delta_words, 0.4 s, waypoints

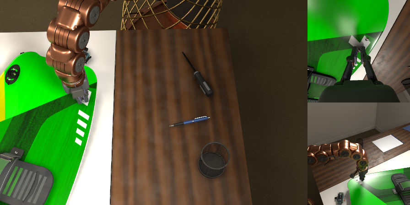R -240 1014 540, 0 100 1, 96 0 28, 9. Camera 1082, -1 89 46, 100 1 0

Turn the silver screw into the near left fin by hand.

R right 1 cw 51 tipleft 1 close 2
